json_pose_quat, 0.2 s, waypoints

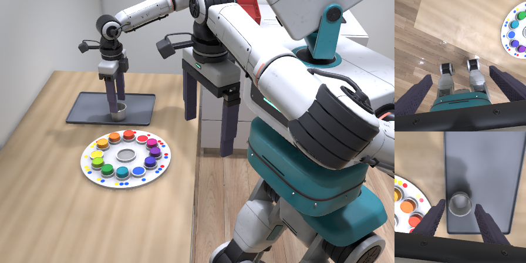R 309 -578 65, 0 0 -100, -64 -77 0, 66. L 304 -30 302, 0 0 -100, 0 -100 0, 128. Base. Camera 660 530 790, -41 -69 -59, -87 50 2
{"right": {"position": [0.309, -0.578, 0.065], "rotation": [0.001, 0.940, -0.342, 0.000], "gripper": 0.066}, "left": {"position": [0.304, -0.030, 0.302], "rotation": [0.001, 1.000, 0.001, 0.000], "gripper": 0.128}, "base": [0.000, 0.000, 0.000]}

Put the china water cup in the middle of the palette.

{"right": {"position": [0.309, -0.577, 0.047], "rotation": [0.000, 0.940, -0.342, 0.001]}}
